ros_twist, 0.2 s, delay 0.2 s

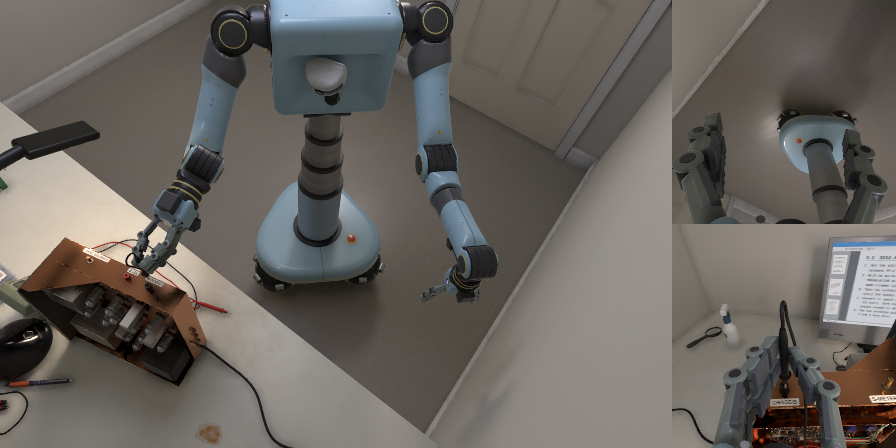R 605 -429 1099, 83 -51 -22, -52 -85 0, 9. L 604 241 815, -12 0 -99, 0 -100 0, 104. Camera 1087 -184 1926, -54 13 -83, 13 99 7

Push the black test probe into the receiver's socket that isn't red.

right_twist: {linear: {x: 0.024, y: -0.003, z: -0.006}, angular: {x: -0.09, y: -0.02, z: 0.00}}
right_gripper: {position: 0.000}
left_twist: {linear: {x: 0.000, y: 0.000, z: 0.000}, angular: {x: 0.00, y: 0.00, z: 0.00}}
left_gripper: {position: 0.104}
